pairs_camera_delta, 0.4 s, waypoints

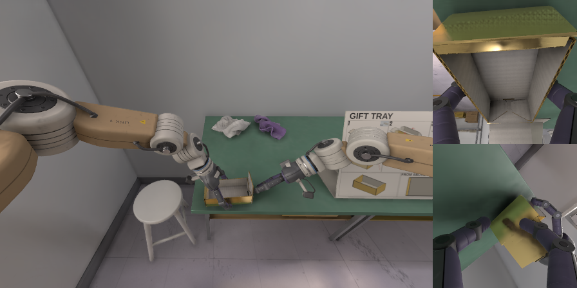R 144 151 493, -75 53 41, -49 -3 -87, 38, tips 0 -27 146, 0 27 147. L 41 175 505, 50 69 52, 1 -61 80, 70, tips 0 46 146, 0 -41 146. Base. Camera 466, 0 -79 -61

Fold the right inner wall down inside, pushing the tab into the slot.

R: position x=-25 y=-2 z=-3 rotation rx=-15.4 ry=+14.4 rz=+5.8 grip=+3 thumb thumb_x=+0 thumb_y=+0 thumb_z=+0 index index_x=+0 index_y=+2 index_z=+0 | L: position x=+0 y=+1 z=+0 grip=-15 thumb thumb_x=+0 thumb_y=-6 thumb_z=+0 index index_x=+0 index_y=+8 index_z=+0 | base forward=+0 left=+0 turn_left=+0.0
